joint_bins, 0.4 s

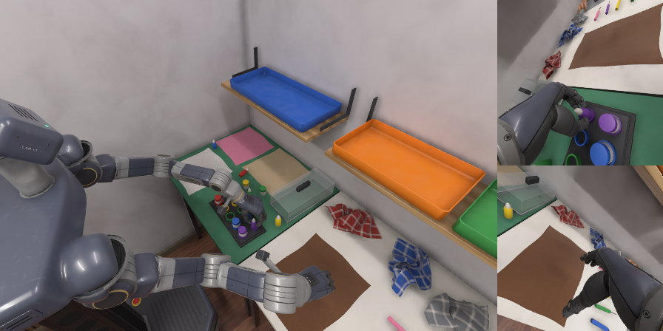R joints 10 48 42 97 -4 -109 -50, 479 -432 162, 0 0 -100, 100 0 0, 96, tips 15 -12 123, 21 106 124, 4 106 125, -13 107 122, -28 104 102. L joints 7 57 -71 76 43 -61 17, 526 -101 55, -1 -2 -100, -71 71 0, 18, tips 15 -31 124, 24 -64 125, 6 -63 125, -10 -43 56, -22 -42 50. Torso joints 522. Base. Camera 233 -584 915, 37 62 -69, 82 -56 -6

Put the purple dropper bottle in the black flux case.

128 128 128 128 128 128 128 255 128 128 128 128 128 128 128 128 128 128 128 128 128 128 128 128 128 128 128 128 128 128 86 129 136 128 128 120 128 128 120 128 128 129 130 128 129 129 128 128 128 128
